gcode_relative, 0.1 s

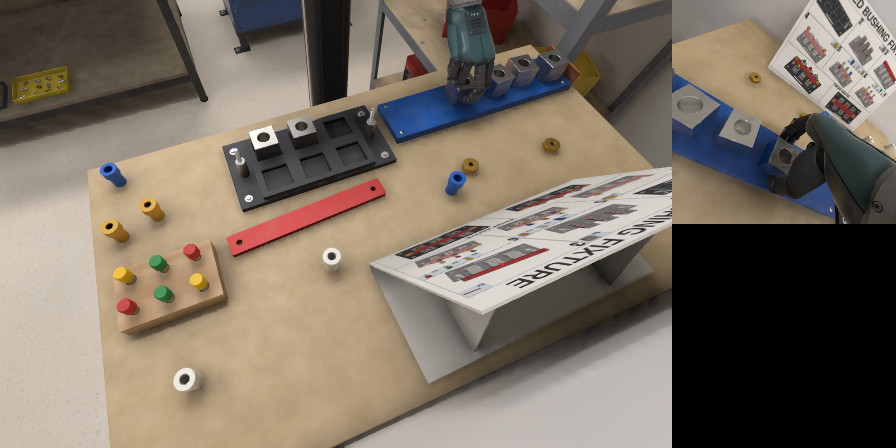R 492 67 901, 0 0 -100, 100 -8 0, 54, tips 15 12 124, 24 81 125, 7 82 125, -10 40 66, -21 39 59. Base. Camera 920 -376 1386, -43 17 -89, 37 93 0

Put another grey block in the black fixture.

G91 G1 X0.0 Y0.0 Z0.0 A0.0 B0.0 C0.0 S53.7
